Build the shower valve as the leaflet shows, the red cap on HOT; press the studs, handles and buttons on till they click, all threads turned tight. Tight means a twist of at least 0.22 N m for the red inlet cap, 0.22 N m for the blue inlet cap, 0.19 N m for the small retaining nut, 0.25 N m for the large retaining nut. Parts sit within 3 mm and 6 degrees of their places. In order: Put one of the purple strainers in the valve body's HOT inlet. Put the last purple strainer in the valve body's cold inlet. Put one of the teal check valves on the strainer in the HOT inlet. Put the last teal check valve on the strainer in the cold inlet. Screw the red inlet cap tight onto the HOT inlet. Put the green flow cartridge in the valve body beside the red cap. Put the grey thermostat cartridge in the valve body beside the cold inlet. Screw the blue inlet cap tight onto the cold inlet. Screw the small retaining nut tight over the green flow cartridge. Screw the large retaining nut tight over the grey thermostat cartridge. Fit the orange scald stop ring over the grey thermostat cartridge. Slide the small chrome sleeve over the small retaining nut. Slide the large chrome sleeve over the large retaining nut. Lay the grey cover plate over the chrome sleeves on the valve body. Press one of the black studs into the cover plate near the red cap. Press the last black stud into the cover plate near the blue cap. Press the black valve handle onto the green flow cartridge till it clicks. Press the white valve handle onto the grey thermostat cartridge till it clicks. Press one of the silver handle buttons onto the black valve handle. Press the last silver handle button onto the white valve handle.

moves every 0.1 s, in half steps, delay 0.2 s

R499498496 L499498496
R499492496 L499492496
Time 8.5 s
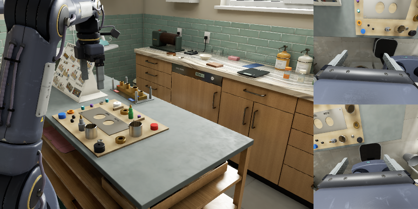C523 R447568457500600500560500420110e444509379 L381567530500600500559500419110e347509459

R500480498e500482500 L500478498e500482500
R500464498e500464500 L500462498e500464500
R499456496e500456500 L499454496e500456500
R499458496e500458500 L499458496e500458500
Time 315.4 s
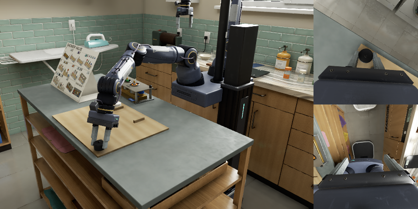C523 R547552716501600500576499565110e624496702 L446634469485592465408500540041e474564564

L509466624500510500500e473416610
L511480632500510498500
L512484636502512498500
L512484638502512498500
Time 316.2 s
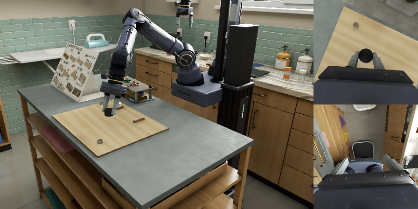C523 R547552717501600500576499565110e624496702 L448620518479592467415500553041e472528605

L511484632502512500500e556450586
L512484636500514500500e561458591
L512484636500514500500e562470599
L510484636500512500500
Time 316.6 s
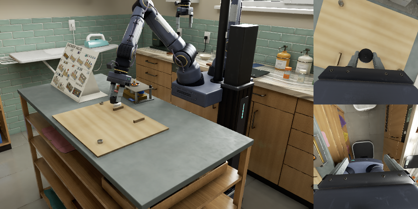C523 R547552717501600500576499565110e624496702 L450617547477592469420500561041e484515624

L509484634500512500500
L509484634500512500500
L509484634500512500500
L509484632500512500500e584532611
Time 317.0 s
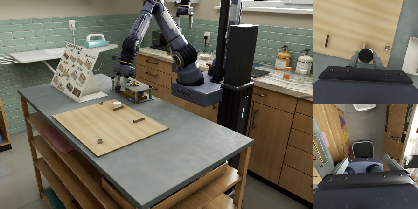C523 R547552717501600500576499565110e624496702 L452614576474592471427500568041e498511646

L509484632502514500500e593538604
L511484630502514500500
L509486632500512500500
L508492625500512500500
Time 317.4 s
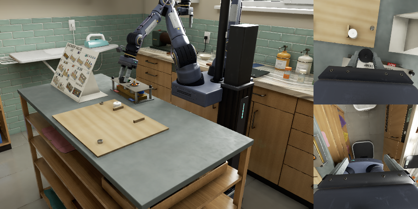C523 R547552717501600500576499565110e624496702 L454610605471592474433500575041e516517670

L507500610502512500500
L505512574
L502520536
L500516510
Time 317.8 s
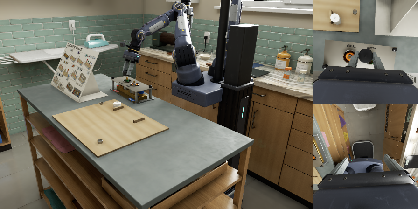C523 R547552717501600500576499565110e624496702 L455609631469592476440500580041e536526683

hold
hold
hold
hold
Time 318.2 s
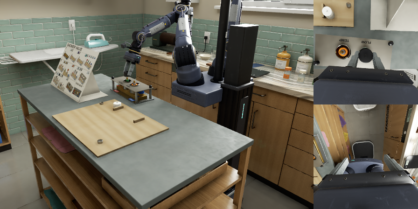C523 R547552717500600500576500565110e624496702 L456612636469592477441500581041e537528684

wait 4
L501500496
hold
hold
hold
L502500498
L502504498
L502508498
